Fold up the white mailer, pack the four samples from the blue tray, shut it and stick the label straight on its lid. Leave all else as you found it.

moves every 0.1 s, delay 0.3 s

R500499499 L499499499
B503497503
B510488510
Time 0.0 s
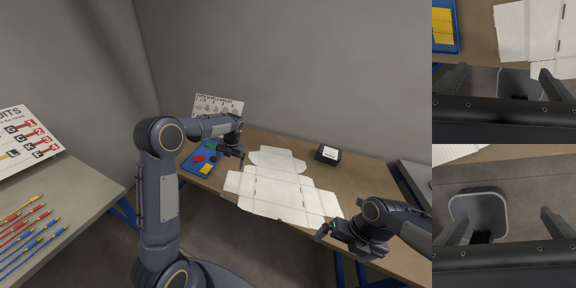C538 R599641292500600500589500454110e585539227 L516630377500600500589500454110e467548320 E527538

R500500500 L501500500 B520476520
B529466529
B536460535
B538457538
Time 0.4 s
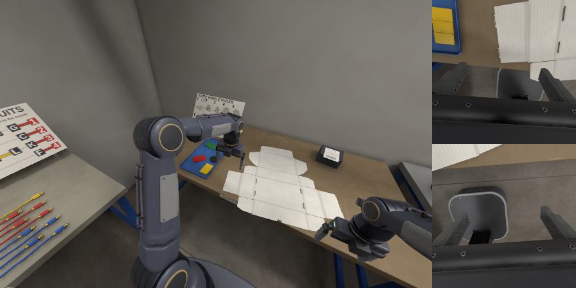C538 R600640292500600500589500453110e586539228 L516629377500600500589500454110e468548321 E527538

B538458538
B535461535
B528467529
B519478519
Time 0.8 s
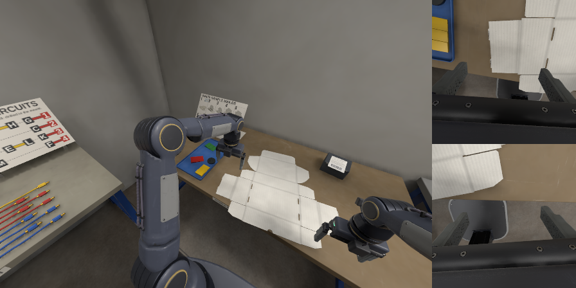C538 R599641292500600500589500453110e585539228 L516630377500600500589500454110e466548320 E527538

B509490509
hold
hold
hold
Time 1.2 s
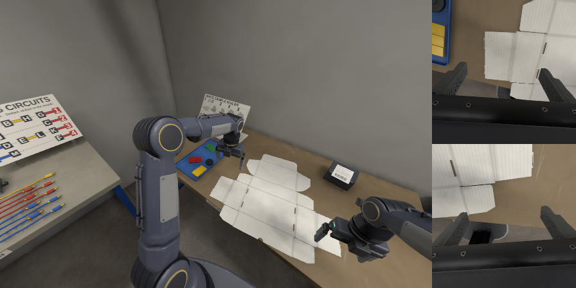C538 R598641292500600500589500453110e583539227 L515630377500600500589500454110e465548320 E527538

hold
hold
hold
hold
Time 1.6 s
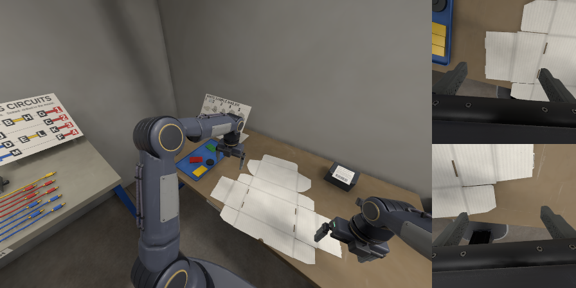C538 R599641292500600500589500453110e585539227 L516630377500600500589500454110e467548320 E527538

R499504499e500505501 L500504499e501505501
R500512499e500513501 L500512499e501513501
R500519499e500520501 L499519499e500520501
R500521500e500522500 L499520500e500522500
R499517500e500520500 L499517499e500520500
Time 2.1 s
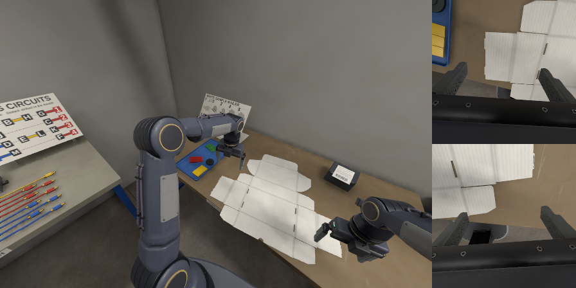C538 R599641292500600500589500453110e585539228 L516630377500600500589500454110e467547320 E527538

R499511499e500513500 L500511499e501513500
R499503499
hold
hold
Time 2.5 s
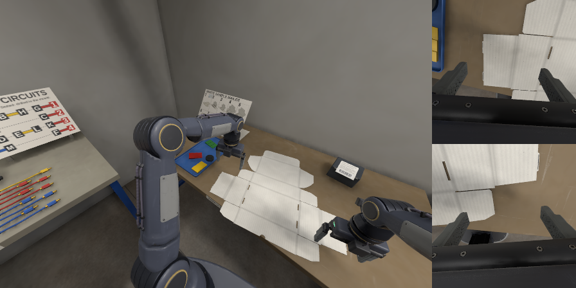C538 R599641292500600500589500453110e585538228 L516630377500600500589500454110e467547320 E527538

hold
hold
E491506
E468524
E440545
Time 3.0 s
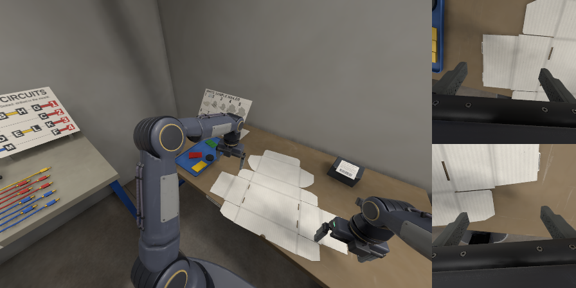C538 R599641292500600500589500453110e585539227 L516630377500600500589500454110e467548320 E527538

E421560
E423558
E447540
hold
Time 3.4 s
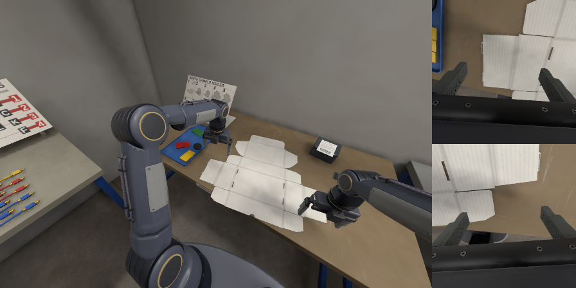C545 R589639307500600500594500467110e584537241 L494628379500600500594500467110e454546316 E519544

hold
hold
hold
hold
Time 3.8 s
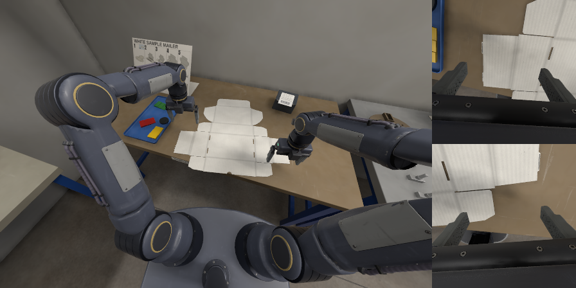C554 R570636327500600500599500489110e580534262 L462625376500600500599500489110e436543306 E506554

hold
R496500519500500500490 L508504504500500500490
R491501539500500501500 L516509509500500499500
R488503555 L524515515
R486503560501500501500 L528517517500500498500
R485502562501500502500 L531518517500500498500
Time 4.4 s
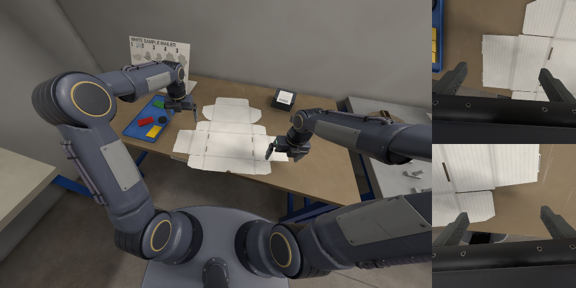C555 R569636331500600500599500489110e580534266 L462625377500600500599500490110e436543307 E506554

R485502562 L531518517
R486503563501499501500 L528519516501500498500
R487505559501499501500 L523520513
R490513544501500501500 L514521508
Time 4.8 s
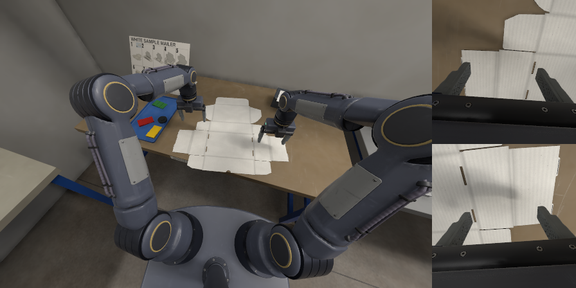C555 R563637356498600499599502489100e576541288 L473632384502600499599498490100e443549315 E506554

R494521525 L506520502
R497516510 L500512499
hold
hold
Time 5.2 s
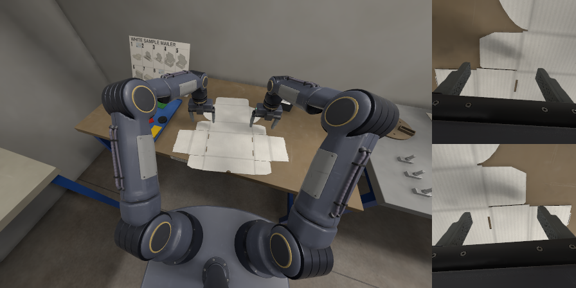C555 R558640379496600499599504490100e571553307 L483641389504600500599496490100e449555323 E506554

hold
hold
hold
hold
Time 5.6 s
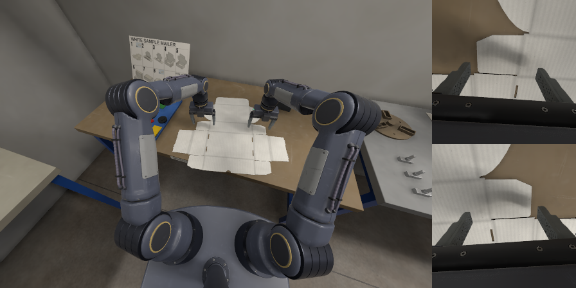C555 R557645382496600500599504490100e570556310 L483645390504600500599496490100e449556324 E506554

R500499498 L500498499
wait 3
R500509499 L499510499
R500517498 L498519499
R500518498 L498519498
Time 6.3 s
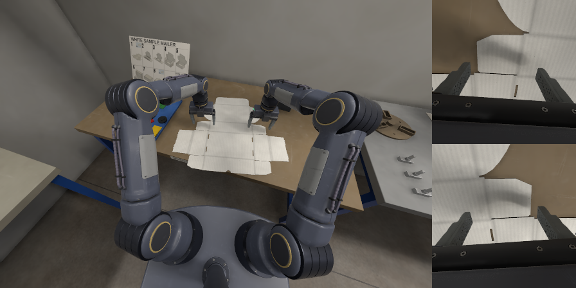C555 R557645382496600500599504490100e570556310 L483644390504600500599496490100e449556324 E506554

R500511499 L499512499
R500505499 L500505499
hold
hold
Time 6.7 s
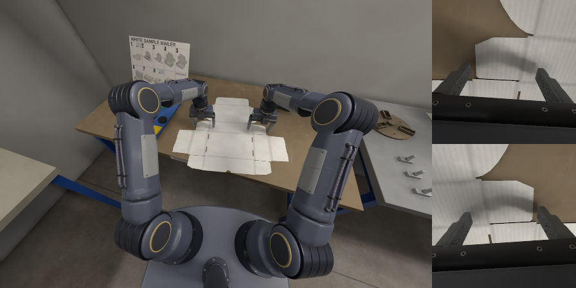C555 R557649382496600500599504490100e570557311 L483649390504600500599496490100e449558325 E506554

L499499499
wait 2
R500501499 L500501499
R499502499 L501502499
hold
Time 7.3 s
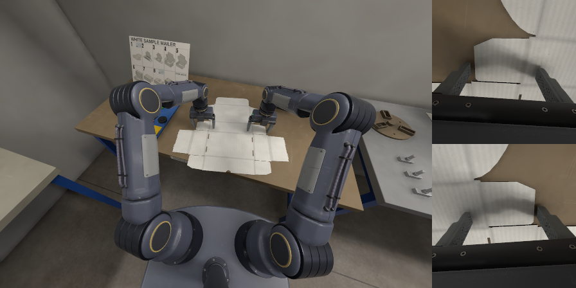C555 R557652382496600500599504490100e570558312 L483652389504600500599496490100e449559326 E506554

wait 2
R499500500 L502501499
R497500500 L504501499
R496500500 L505501499
R496500500 L505501499
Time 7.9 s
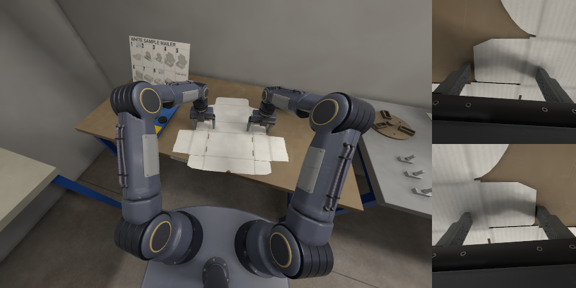C555 R557652382496600500599504490100e570558312 L483652389504600500599496490100e450559326 E506554

R497500500 L505500499
R497499499 L505500499
R497498499500500498500 L504499499500500502500
R497496499500500494500 L504497499500500505500
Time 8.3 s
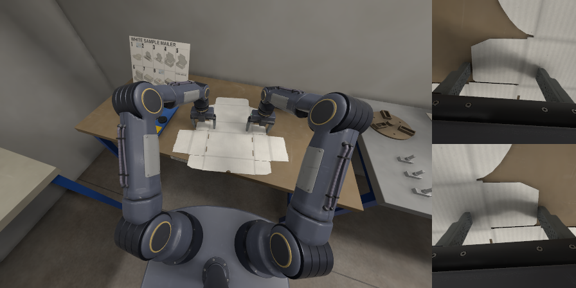C555 R556652382497600500599503490100e570558313 L484652390503600500599497490101e451559326 E506554

R497494499499500489500 L504495499501500510500
R495491500499500487500 L505492498502500513500
R493487500499500489500 L507488498501501511500
R492485500 L508486498501501505500
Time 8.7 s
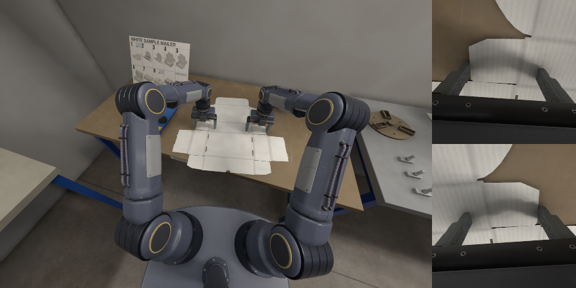C555 R556652382501600500599499489101e567558313 L484652390499600500599501490101e453559326 E506554

R498493499501499503500 L502493499500500497500
R505505498502499511500 L495505500499500489500
R507512499502500515500 L493513500499500485500
R504512500501501514500 L496511500499500486500
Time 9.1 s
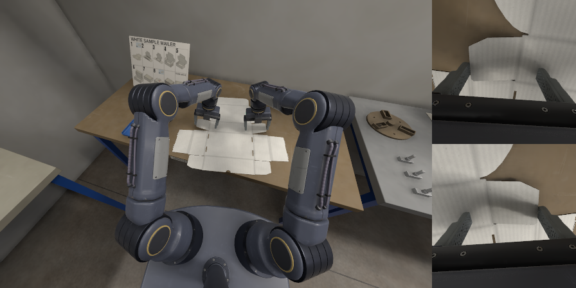C555 R554647382517599498598483489101e559557313 L486647389483599502598517490101e461558325 E506554

R499507499501500509500 L501506499499500491500
R495502499 L505502498
R495495499 L505496498
R495490499 L505490499
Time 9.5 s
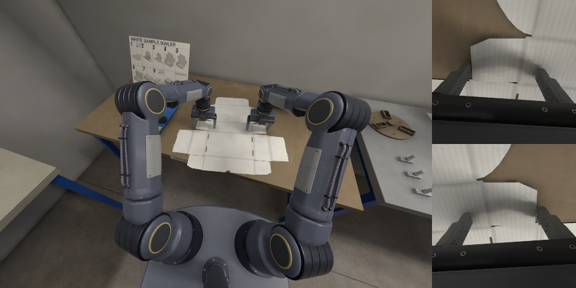C555 R556650382502600500599498490100e568558312 L484651389498600500599502490100e452559326 E506554

R493484500500500501500 L507484499
R491480500 L509480498
R487477500500500503500 L512477497500500497500
R484477501501500504494 L515476497500500495494
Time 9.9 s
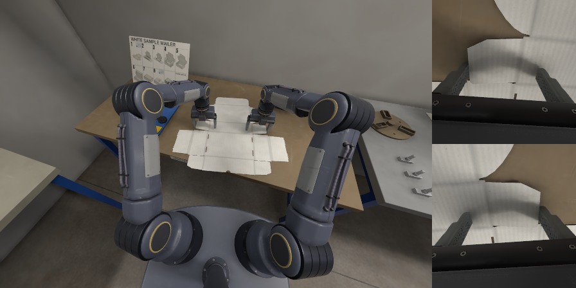C555 R555650382497600501599503490101e569557311 L485650389503600499599497490101e451559325 E506554

R481481501501500506500 L519481497500501494500
R479486501501500507475 L521486497499501493475
R480492501501500509500 L521492497499500491500
R481496501501500510466 L518496497499500490460
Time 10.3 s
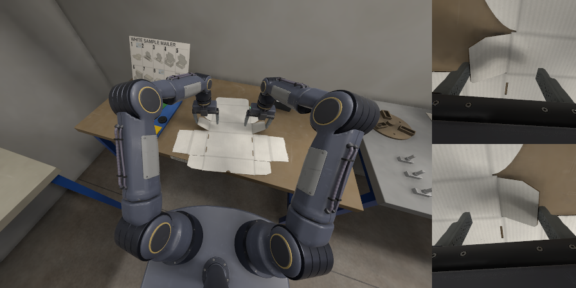C555 R551641383494600501599506489101e568555309 L489641389506600499599494490101e451556323 E506554

R484499501501500511500 L516499498499500489500
R485501501501500511473 L514501498499500489470
R489505500501500511500 L511505498499500489500
R490509500501500511500 L510508498499500489493
